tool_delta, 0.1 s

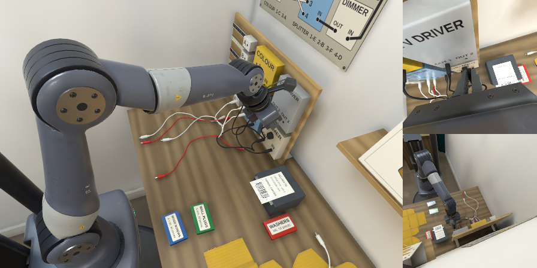R 217 488 467, 52 83 18, 34 -1 -94, 10. Base. Camera 719, 2 76 65, 100 -2 0

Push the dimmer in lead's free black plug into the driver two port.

R508501506501501501490 B500500500
